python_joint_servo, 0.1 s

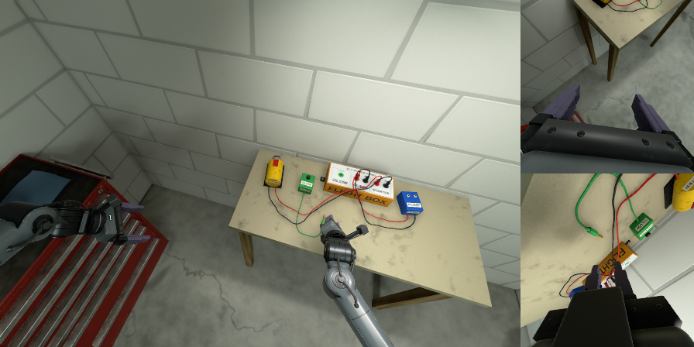R joints -12 7 -9 99 35 -41 -133, 478 -357 113, 64 -39 -66, 76 46 46, 26. L joints 79 50 -103 73 -43 24 -143, 588 277 230, 16 -54 -82, -98 -16 -9, 94. Torso joints 759. Base. Camera 229 -18 920, 54 -14 -83, -25 -97 0
right.servo_j([-0.216, 0.129, -0.149, 1.724, 0.613, -0.718, -2.320])
right.gripper.move(0.026)
left.servo_j([1.371, 0.864, -1.805, 1.278, -0.743, 0.427, -2.488])
left.gripper.move(0.094)
torso.move(0.759)
base.move(0.000, 0.000, 0.000)

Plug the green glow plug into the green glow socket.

right.servo_j([-0.209, 0.197, -0.278, 1.672, 0.691, -0.687, -2.516])
left.servo_j([1.370, 0.864, -1.805, 1.277, -0.743, 0.426, -2.488])
